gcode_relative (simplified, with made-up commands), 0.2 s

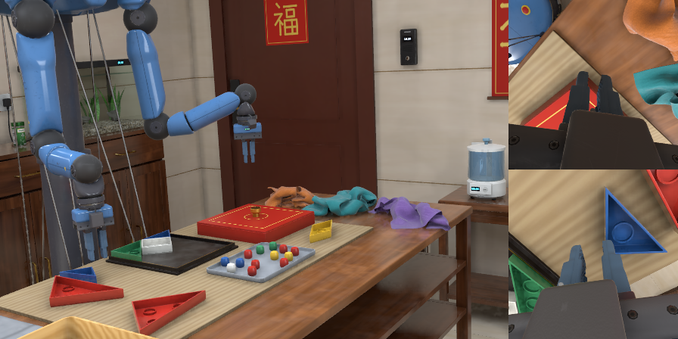R 389 -340 889, 5 -2 -100, -46 -89 -1, 22. L 352 409 1011, -1 1 -100, 81 58 0, 13. Base. Camera 1698 -1468 1386, -57 80 -18, 82 57 -6

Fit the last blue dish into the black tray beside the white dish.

T1 G91 G1 X-0.8 Y-14.0 Z-2.9 A0.8 B1.7 C-5.5 S22.3
